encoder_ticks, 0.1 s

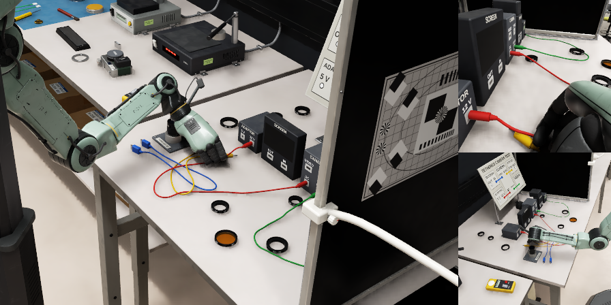R joints 27 24 78 -46 -95 122, 534 -422 1, 28 -42 -86, -83 -56 0, 1, tips 23 40 127, 25 68 126, 8 52 86, -13 49 77. Torso joints 715. Base. Camera -1091 -648 1098, 83 10 -55, 15 -99 5
2353,2319,2940,1520,967,3433,1,23,40,127,25,68,126,8,52,86,-13,49,77,715,0,0,2048

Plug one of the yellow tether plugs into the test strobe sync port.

2351,2338,2904,1523,975,3445,11,22,36,129,23,80,132,8,52,89,-13,49,80,715,0,0,2048
